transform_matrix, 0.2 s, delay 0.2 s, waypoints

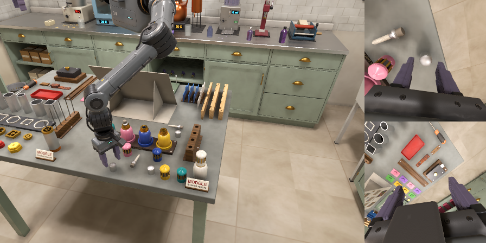R 425 -459 493, 0 0 -100, 0 -100 0, 94. L 494 434 57, -1 0 -100, 100 3 -1, 46. Base. Camera 768 1131 751, -56 -58 -59, -72 69 0
right matrix: 1.000 0.000 0.001 0.425 0.000 -1.000 -0.001 -0.459 0.001 0.001 -1.000 0.493; gripper: 0.094
left matrix: -0.031 0.999 -0.005 0.494 1.000 0.031 0.002 0.434 0.002 -0.005 -1.000 0.057; gripper: 0.046
base: 0.000 0.000 0.000

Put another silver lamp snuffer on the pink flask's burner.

right matrix: 1.000 0.000 0.001 0.425 0.000 -1.000 0.000 -0.459 0.001 0.000 -1.000 0.493
left matrix: -0.042 0.999 -0.003 0.495 0.999 0.042 0.003 0.437 0.003 -0.003 -1.000 0.054
